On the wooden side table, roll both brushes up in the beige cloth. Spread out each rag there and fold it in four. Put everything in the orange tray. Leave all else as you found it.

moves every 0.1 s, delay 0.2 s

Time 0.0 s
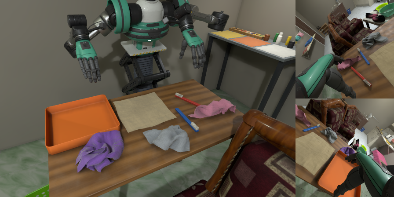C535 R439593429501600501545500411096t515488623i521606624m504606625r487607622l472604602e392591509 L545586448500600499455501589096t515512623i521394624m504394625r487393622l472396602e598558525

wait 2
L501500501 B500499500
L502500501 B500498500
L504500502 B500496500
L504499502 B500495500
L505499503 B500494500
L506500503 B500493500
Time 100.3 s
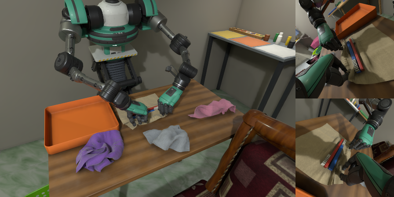C535 R487637398500600500590500544000t515536624i516558625m506543574r490540566l479539559e408589442 L518636414500600500579500561000t515461623i516446624m507455562r490457556l478458551e544586509

Ri501494498m500500497r500500497
Rm500500497r500500497l501501497
Rt500506498m500500497
Ri501494498m500500497r500500497l500500498
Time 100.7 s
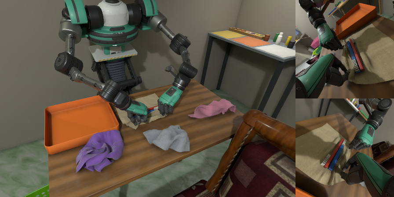C535 R487637398500600500590500544000t516540623i517554624m506543570r490540562l479539556e408589442 L518636414500600500579500561000t515461623i516446624m507455562r490457556l478458551e544586509

Rt501507498m500500497r500501497l500500498
Ri501493498m500500497l500500498
Rm500500497r500501498l500501498
Rr500501498
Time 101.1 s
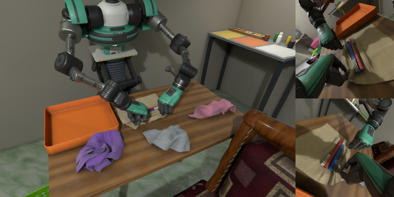C535 R487637398500600500590500544000t516540623i517555624m506544566r490541558l479540553e408589442 L518636414500600500579500561000t515461623i516446624m507455562r490457556l478458551e544586509

Rm500501498l500501499
Rt501508497i501492497r499501499l500501499
Rr499501499
Rm500501499l500501499
Rr500501499
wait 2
R500498501t501510497i502490496 L500499500t501490497i502510496
R500496501 L500496501499500499500
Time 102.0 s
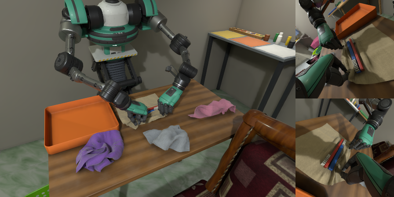C535 R487637398500600500590500544000t516540623i517554624m506545563r490543556l478542551e408589442 L518636414500600500579500561000t515461623i516446624m507455562r490457556l478458551e544586509

R499494500499500499500t501511496 L501494501t501489496
R499492500i501489496 L501493501498500499500
R499492501498501499500 L500492501i502511496
R499492501498501499500 L500492502498500499500
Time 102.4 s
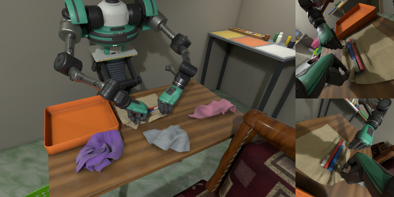C535 R487635398501600499590500544000t516540623i517554624m506545563r490543556l478542551e406589442 L518635414501600498579500561000t516460623i517445625m507455562r490457556l478458551e545586510

R499493501498501499500 L500491502498500499500i501511496
R498492501498501499500 L500492502498500499500
R498493502498501499500 L500492502498500499500
R498493502498500498500 L500492503497500498500
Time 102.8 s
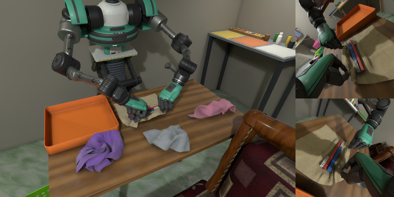C535 R486632398502600496591500542000t515540623i516554625m506545563r490543556l478542551e404590442 L518631414502600496579501561000t515460623i516445625m507455562r490457556l478458551e547586512

R497493503497501498500 L500492504496500498500
R496492503496501498500e486500500 L499492505496500498500
R496492505496501498500 L499492506496500498500
R496493505496501498500 L498492506496500498500
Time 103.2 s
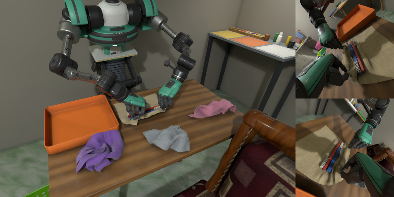C535 R486629399504600492591499541000t515541623i516555625m506545563r490543556l478542551e399591442 L518628415505599491579502561000t515460623i516445625m507455562r490457556l478458551e549586515

R496494505496501498500 L499494506496500498500
R495494505496502498500 L499494506496500498500
R495495506495502497500 L499495507496500497500
R494495507495502497500 L498495508495500497500i502512495
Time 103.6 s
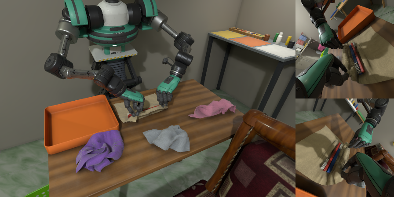C535 R484626401507599486592499540000t515541623i516555625m506545563r490543556l478542551e394592443 L517625417507599485579504561000t515460623i516445625m507455562r490457556l478458551e552586519

R493495508494501497500 L498496509494500497500
R494495508494502497500 L497496510494499497500
R494497507495502497500 L498497509495499497500
R495498506496501498500 L498497508496500498500
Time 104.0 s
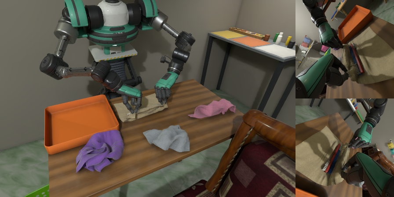C535 R483624404511597478593498537000t515541623i516556625m506545563r490543556l478542551e387594445 L516623420511597477579505561000t515459623i516444625m507455562r490457556l478458551e555586524

hold
hold
R499500499500501500500
hold
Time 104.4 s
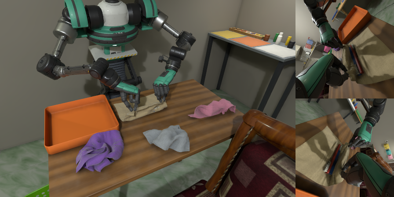C535 R482623405513596474593497537000t515541623i516556625m506545563r490543556l478542551e384594447 L515623422513595473579506560000t515459623i516444625m507455562r490457556l478458551e556587526

R498499499500500500500
hold
hold
R499501499499500500500 L501501501500500499500
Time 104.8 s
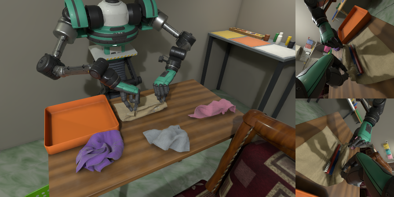C535 R482623406513596475593497537000t515541623i516556625m506545563r490543556l478542551e384594447 L515623422513596473579506560000t515459623i516444625m507455562r490457556l478458551e556587526

R497502502497500499500 L500502504498500498500
R496502506495500498500 L498503507496499497500
R495503509493500497500 L497503509494499496500
R495503510491501496500 L496504510493500495500
R494505510491501496500 L496505511493500495500
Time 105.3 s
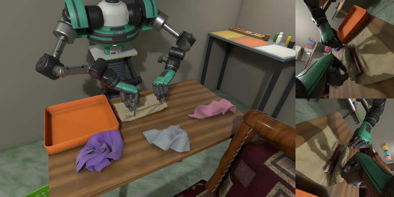C535 R481624407516594470593496537000t515541623i516556625m506545563r490543556l478542551e380595449 L514623423515594470579507561000t515459623i516444625m507455562r490457556l478458551e557588530

R494505510492500496500 L495505510493500496500
R495505509493500497500 L496505509493500496500
R495505508494500497500 L496506509494500496500
R496506508495501497500 L497506509495500497500
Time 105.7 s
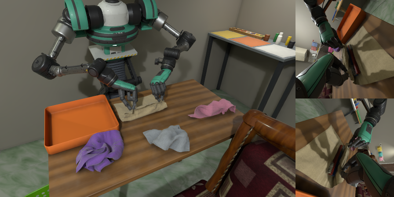C535 R479625410520590461593495537000t515541623i516556625m506545563r490543556l478542551e374597452 L513624426520590461580508560000t515459623i516444625m507455562r490457556l478458551e558589534

R496507508495501497500 L497506508495500497500
R496507507495501497500 L497507507495500497500
R496506507495501497500 L497507507495500497500
R496506506495501497500 L497507507496500498500
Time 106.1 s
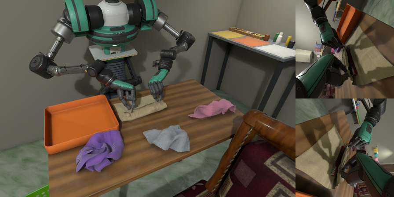C535 R478628414524585453593494536000t515541623i516555625m506545563r490543556l478542551e368598457 L511627430525585453580509559000t515459623i516444625m507455562r490457556l478458551e558591540

R497506506496501497500 L498506506496500498500
R497507505496501497500 L498507505496499498500
R497507504496502497500 L498507505496499498500
R497507504496502497500 L498507505496500498500
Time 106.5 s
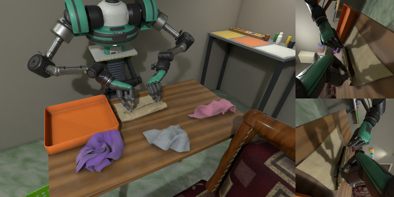C535 R477630416527581448593492535000t515541623i516555625m506545563r490543556l478542551e364599461 L510629432527581448581510558000t515459623i516444625m507455562r490457556l478458551e558593544

R497507505497501497500 L498507505496500498500
R497507505497501498500 L498507504496500498500
R498506504497501498500 L499507504496500498500
R499505503497501498500 L499505503497500498500
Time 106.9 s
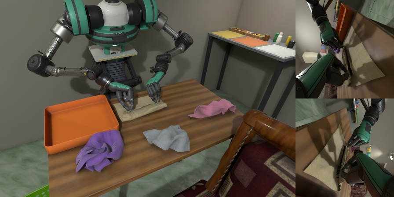C535 R476632418529577444594490534000t515541623i516555625m506545563r490543556l478542551e362600463 L509632433529578444581511558000t515459623i516444625m507455562r490457556l478458551e557595546

R499504502498500498500 L499504502
R499503501499500499500 L500502501499500499500
hold
hold
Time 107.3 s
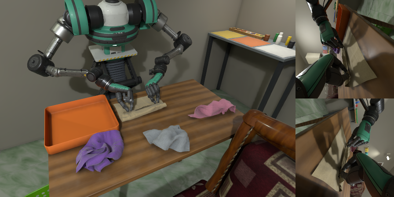C535 R475634419530574440594488533000t515541623i516555625m506545563r490543556l478542551e360601466 L509634435531575441581512557000t515459623i516444625m507455562r490457556l478458551e556597549

hold
R499501501498500499500 L499501501498500499500
R499501503496500498500 L498501502496500499500t501491497i502511496
R499501504496500498500t501507498i502491497m500500502r500499502l500499501 L498501503495500498500t501493498i502510497
R499500503496500498500t500499500i500499499m500498506r500498506l501498505 L498500503496500498500t501494498i502509497
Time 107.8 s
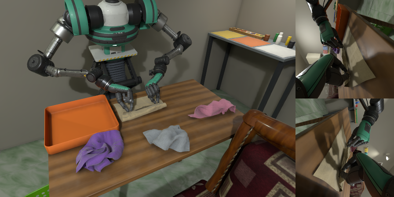C535 R475635419531573439593488533000t515541623i516555625m506545563r490543556l478542551e359601468 L509634435531573439581512557000t515459623i516444625m507455562r490457556l478458551e555597550

R499500503t499493501i499504500m500497508r500497507l500499506 L498500503t501497499i501506498m500500502r500501502l500501501
Rt499492501i499504500m500499508r500499507l501498507 L498499502499500500500t500502500i500500499m500502507r500501504l501502505
R499499502t500491502i499507501 L499499502t499508501i498494500m500501510r501503507l501501506
R499500503t500495501i499504501m500501503r500501503 L499499502t500507501r500502508l501502507
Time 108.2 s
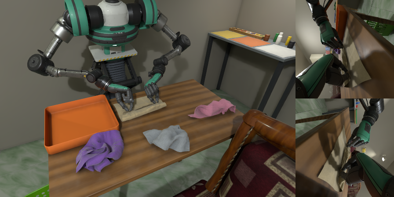C535 R475635420533569436593488534000t515538623i516557625m506543569r490540562l478540556e358602469 L508634436533570436581513556000t516460623i517445625m507455564r490458557l478459551e554599552

R498500503t500496500i499504500m500500502r500500502l500500501 L499499503t500509501i499491501m499500505r500501505
R498499504t500499500i500501500 L498499504t500504501i499496501r500499503
R497498505501501500500t500497500i500504500 L498499506500500501500t500505500i500495500r500500501l500500501
R497498507502501500500t500498500i500502500 L497498507501499502500i500498500r500500501
